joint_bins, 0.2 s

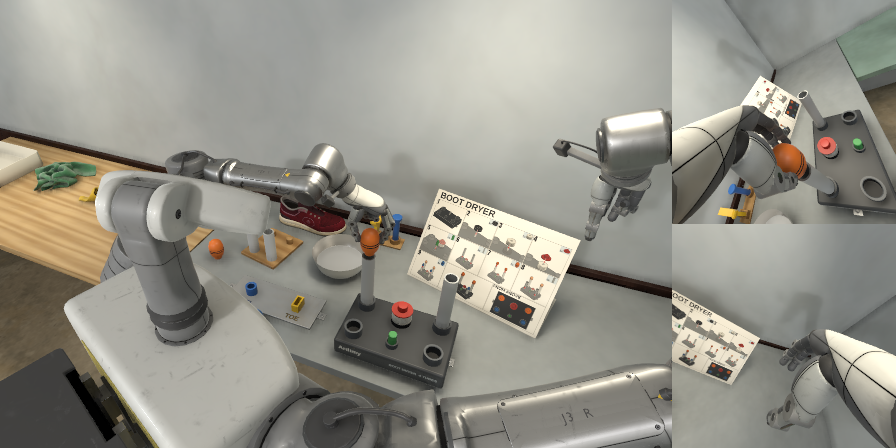R joints 94 68 -65 77 -99 79 -145, 721 -291 519, 0 0 -100, 100 -8 0, 69, tips 12 8 134, 26 93 135, 7 94 135, -11 43 71. L joints 60 63 -53 126 67 -65 33, 600 147 316, 0 0 -100, -73 69 0, 41, tips 14 -24 134, 26 -81 135, 7 -82 135, -11 -47 60. Torso joints 766. Base. Camera -64 -377 993, 58 55 -60, 69 -73 -1

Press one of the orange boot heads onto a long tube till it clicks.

128 128 128 128 128 128 128 171 128 128 128 128 128 128 128 128 128 128 128 128 128 127 127 127 127 127 128 66 128 128 128 128 128 128 128 128 128 128 128 128 128 128 128 128
